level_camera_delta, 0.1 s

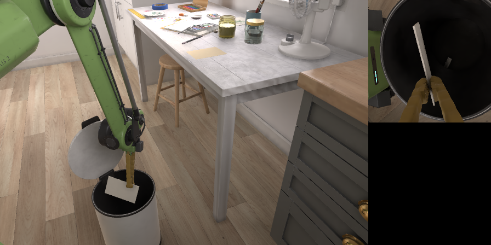R -227 784 767, -7 93 -35, 15 36 92, 1. Camera 1171, -1 55 83, 100 2 0

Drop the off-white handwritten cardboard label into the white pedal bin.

R500509500500500500499
